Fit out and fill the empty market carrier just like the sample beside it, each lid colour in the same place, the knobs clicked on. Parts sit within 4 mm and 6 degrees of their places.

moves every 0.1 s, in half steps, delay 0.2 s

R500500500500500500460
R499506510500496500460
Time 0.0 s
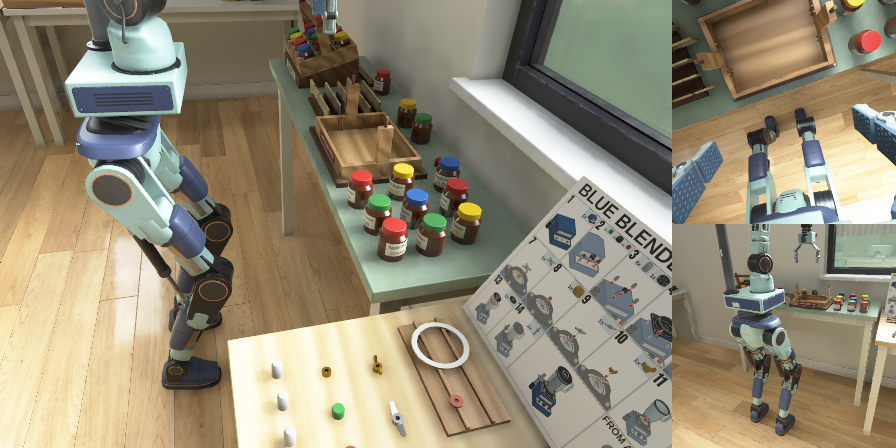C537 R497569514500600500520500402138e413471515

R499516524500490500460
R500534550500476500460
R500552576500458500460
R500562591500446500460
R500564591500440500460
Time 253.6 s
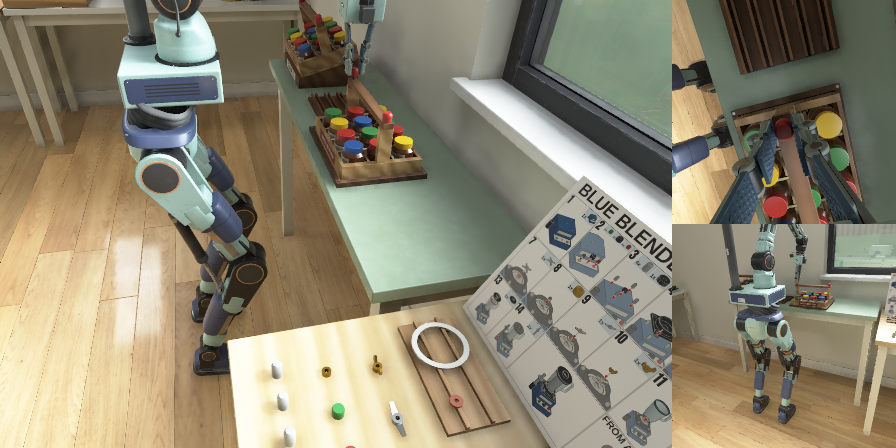C537 R516604551496599513596500527021e452477536

hold
R500500500
hold
R500502500
R500504500
R500508500
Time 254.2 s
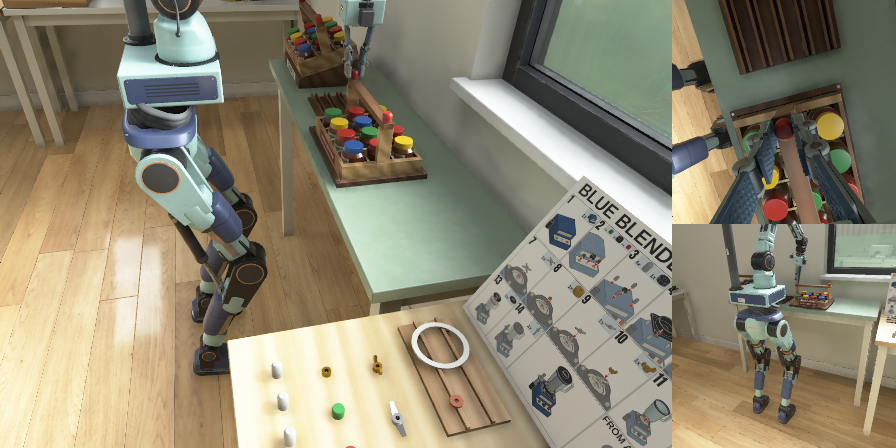C537 R516605551496599513596500527021e453477536

R500510500
R500514500
R500516500
R500518500
R502518500
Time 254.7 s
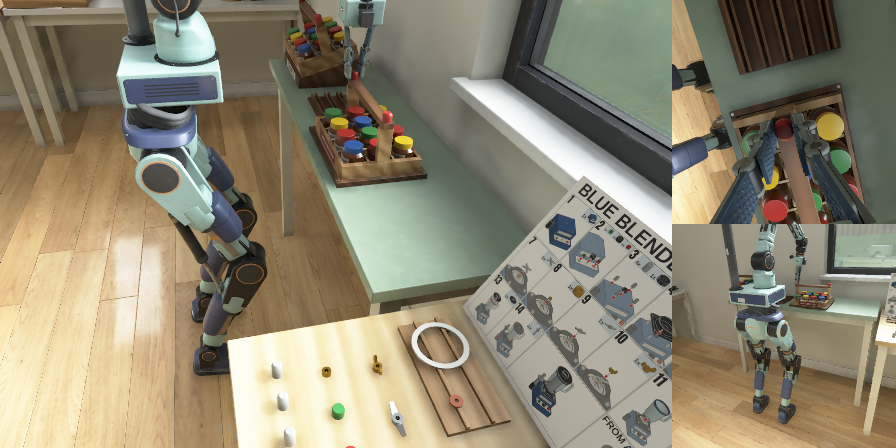C537 R516606551496599514596500527021e453478536

hold
hold
R502514500
R502508500
R502504500
R500498500
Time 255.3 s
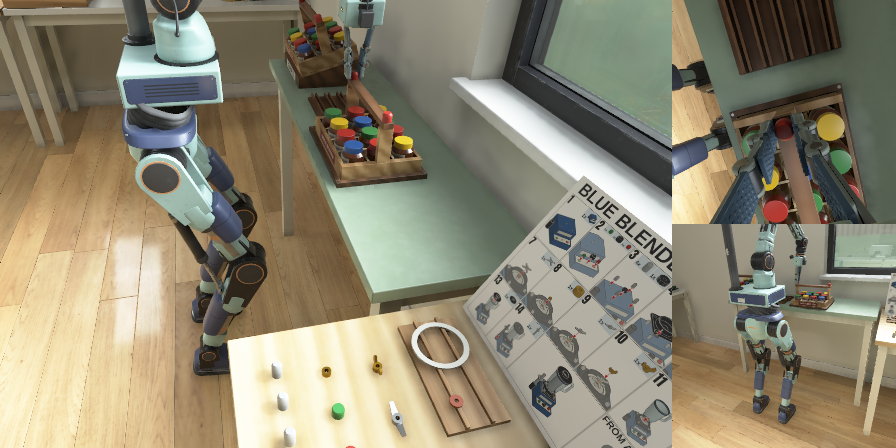C537 R516606551496599514596500527021e453478536

R502496500
hold
hold
R500500500
hold
hold
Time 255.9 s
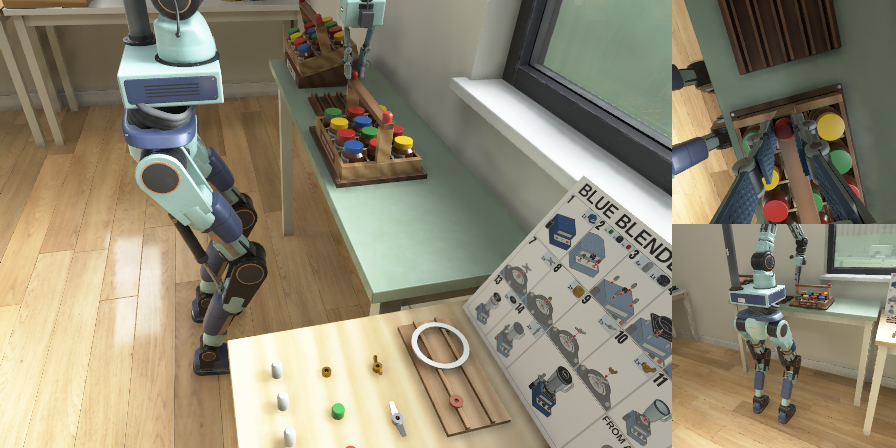C537 R516606551496599514596500527021e453478536

hold
R500500500500500500539
hold
hold
hold
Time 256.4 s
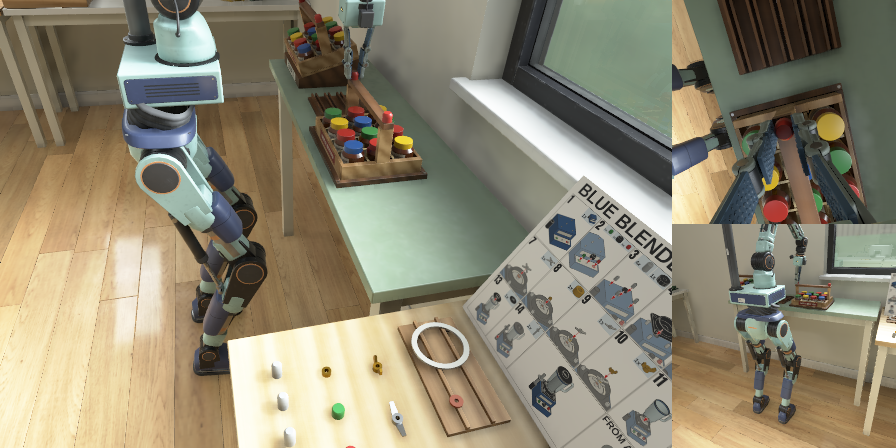C537 R516606551496599514596500527028e453478536

hold
hold
R500494500
R500478500
R500456496
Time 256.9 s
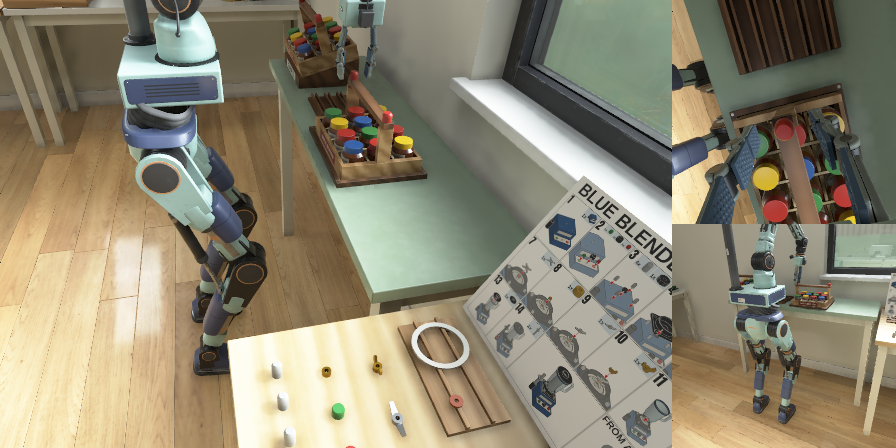C537 R516605551496599514596500527060e453477536

R498432488
R495418472
R490420444
R483438421
R481462405
